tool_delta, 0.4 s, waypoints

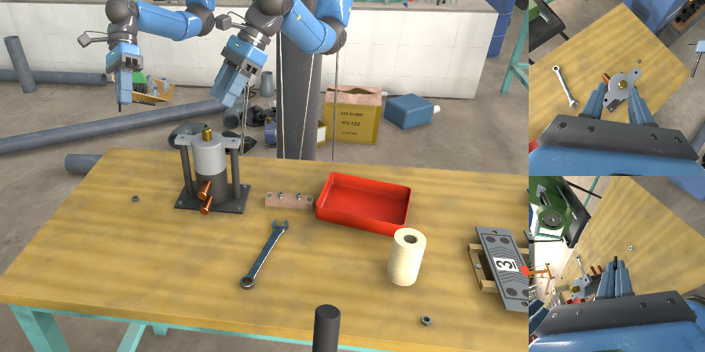R -343 437 940, 5 74 -67, -68 52 52, 5. L -96 388 842, -50 81 -31, -50 2 86, 42. Base. Camera 662, -1 58 81, 100 2 0

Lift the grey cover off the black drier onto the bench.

R500500500500500500495 L498519537497513501500 B500500500
